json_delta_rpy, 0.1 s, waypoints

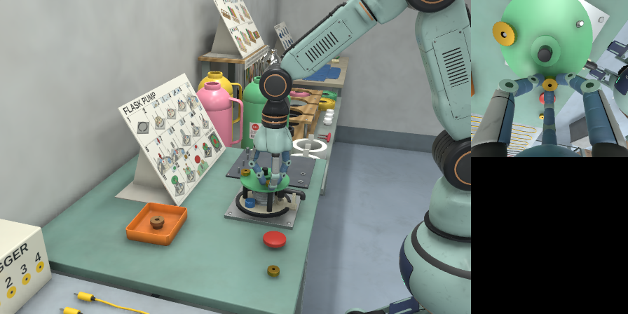R 387 38 103, 0 0 -100, -99 13 0, 22, tips 0 -18 147, 17 10 147, -17 9 147. Base. Camera 222 915 568, 26 -87 -41, -96 -29 1

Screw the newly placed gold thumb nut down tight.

{"arm": {"position": {"x": -0.5, "y": 0.0, "z": -0.4}, "rotation": {"roll": 0.0, "pitch": 0.0, "yaw": -0.1}, "grip": 0.04, "thumb": {"thumb_x": 0.0, "thumb_y": 11.0, "thumb_z": -6.0}, "index": {"index_x": -14.0, "index_y": -9.0, "index_z": -8.0}, "middle": {"middle_x": 16.0, "middle_y": -8.0, "middle_z": -8.0}}, "base": {"forward": 0.4, "left": 0.4, "turn_left": 0.0}}
